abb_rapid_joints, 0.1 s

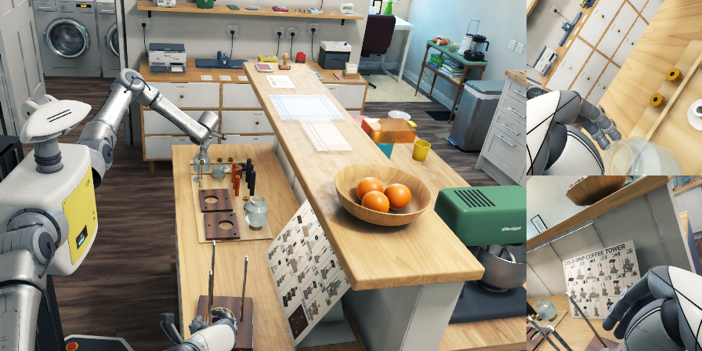R joints 19 69 3 88 -53 77 -170, 524 -359 1091, -29 82 -50, 94 33 0, 19, tips 16 33 134, 25 69 135, 6 68 135, -11 69 131. L joints 15 109 -48 104 66 -75 103, 370 780 894, -26 0 -97, -3 -100 1, 58, tips 13 -15 134, 26 -88 136, 7 -88 135, -11 -43 71. Torso joints 651. Base. Camera 591 -1080 1888, 3 86 -50, 100 1 8
T_ROB_R: MoveAbsJ [19.2,68.6,2.6,87.9,-52.7,77.1,-170.2], vmax, fine, tool0;
T_ROB_R: g_MoveTo 19.1;
T_ROB_R: Set_thumb [15.7,33.1,134.1];
T_ROB_R: Set_index [24.8,68.6,135.5];
T_ROB_R: Set_middle [6.5,68.2,134.9];
T_ROB_R: Set_ring [-11.3,69.3,131.4];
T_ROB_L: MoveAbsJ [15.3,108.9,-48.2,103.7,66.1,-74.6,103.0], vmax, fine, tool0;
T_ROB_L: g_MoveTo 57.5;
T_ROB_L: Set_thumb [12.6,-14.5,134.3];
T_ROB_L: Set_index [25.6,-88.5,135.6];
T_ROB_L: Set_middle [6.5,-88.0,135.4];
T_ROB_L: Set_ring [-10.9,-43.2,71.0];
Set_torso [651.5];
Set_base [0.0,0.0,0.0];

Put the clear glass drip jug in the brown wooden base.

T_ROB_R: g_MoveTo 19.3;
T_ROB_R: Set_thumb [16.0,32.8,134.2];
T_ROB_R: Set_index [24.6,68.5,135.7];
T_ROB_R: Set_middle [6.5,68.4,135.0];
T_ROB_R: Set_ring [-11.3,69.4,131.4];
T_ROB_L: MoveAbsJ [15.3,108.9,-48.2,103.7,66.0,-74.6,103.0], vmax, fine, tool0;
T_ROB_L: g_MoveTo 62.4;
T_ROB_L: Set_thumb [12.6,-11.5,134.3];
T_ROB_L: Set_index [25.6,-90.4,135.6];
T_ROB_L: Set_middle [6.5,-90.0,135.4];
T_ROB_L: Set_ring [-10.1,-43.1,71.2];
